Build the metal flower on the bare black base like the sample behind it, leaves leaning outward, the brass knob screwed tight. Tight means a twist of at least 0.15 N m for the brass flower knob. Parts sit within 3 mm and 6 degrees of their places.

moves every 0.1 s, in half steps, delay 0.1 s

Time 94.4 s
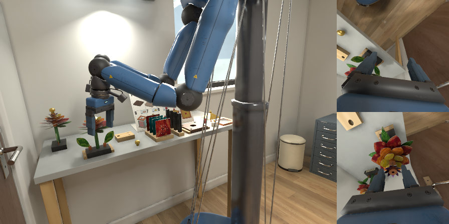C513 R408546463471595489535500406046e495520496 L432555421484599507460500409085e516525407

R502516501
hold
hold
hold
R502506501502500494500
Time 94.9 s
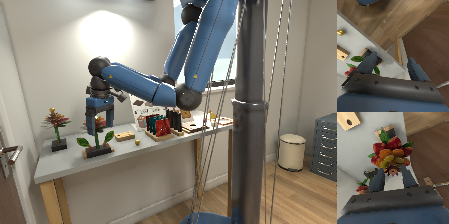C513 R408549463471595489535500406046e496520496 L432555421484599507460500408085e516525407

R500512500504500489500
R500512500
R500510500
R500506500
R500500500500500500500
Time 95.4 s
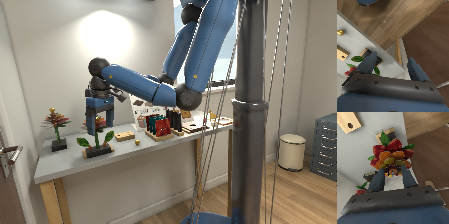C513 R408552463476596490535499406046e494519495 L432555421484599507460500409085e516525407

hold
hold
R500500500500500500516
hold
hold
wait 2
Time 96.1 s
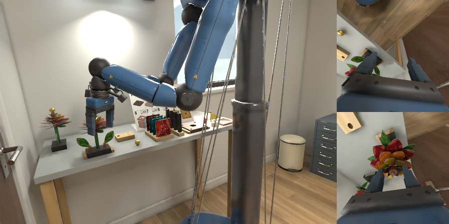C513 R408552463476597490535500406059e493519495 L432555421484598507460500409085e516525407

hold
hold
hold
R500480500 L508506520499502497460
R501462503 L516516541497502495500
R506462515 L526526568497502495500
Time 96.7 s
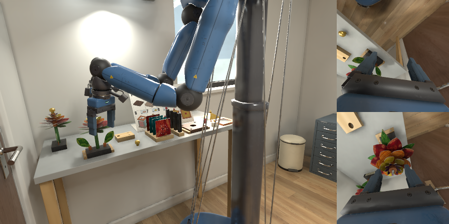C513 R408549463475596490535500406062e493519495 L433556424486599507459500409085e516525407

R513472532499500502500 L533532591497504495500
R520478561498500506500 L539538605496506492500
R524482588496500511500 L541540611496506492500
R520486606493502515500 L541540612496506492500
R516488613492502516500 L539540612497506491500
